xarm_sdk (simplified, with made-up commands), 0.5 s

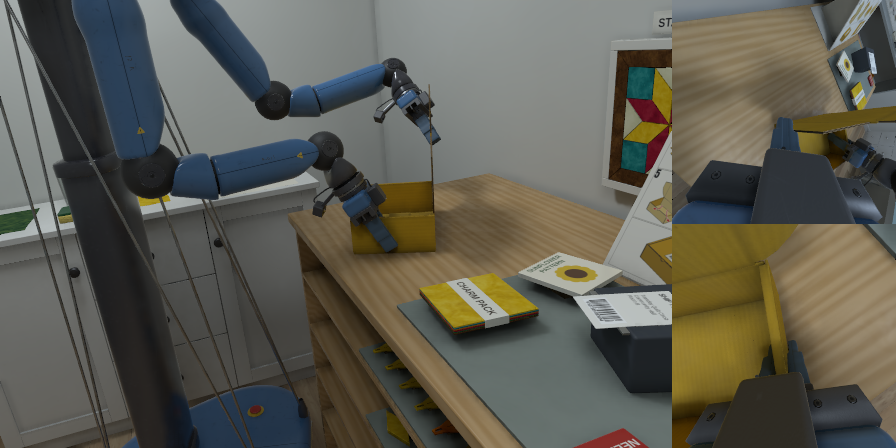R 477 -135 24, 49 -10 -87, -21 -98 0, 14. L 636 161 164, 31 -65 -69, -47 -74 48, 0. Base. Camera 373 -1106 419, 0 94 -33, 99 -4 -10
right.set_servo_cartesian([477.4, -134.9, 24.5, 180.0, -30.1, -12.0])
right.set_gripper_position(128)
left.set_servo_cartesian([636.2, 160.7, 164.0, 145.2, -32.3, -11.9])
left.set_gripper_position(0)
base.move(0.0, 0.0, 0.0)

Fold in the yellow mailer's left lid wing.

right.set_servo_cartesian([480.9, -138.1, 14.1, 179.6, -31.7, -12.2])
right.set_gripper_position(37)
left.set_servo_cartesian([623.0, 147.8, 161.3, 145.2, -32.0, -11.9])
left.set_gripper_position(1)
base.move(-0.1, 0.1, 0.0)
